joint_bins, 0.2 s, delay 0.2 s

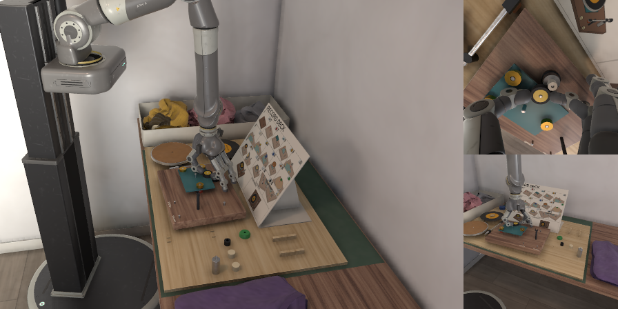R joints 1 62 -1 116 12 3 13, 474 -16 75, 0 -1 -100, 89 -46 0, 31, tips 0 -29 157, 30 95 176, 0 25 159, -30 94 176. Torso joints 968. Base. Camera 602 -1379 959, -3 87 -50, 100 5 3

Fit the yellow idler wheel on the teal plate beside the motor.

128 128 128 128 128 128 128 68 128 127 128 128 128 128 128 129 128 128 128 128 128 128 128 128
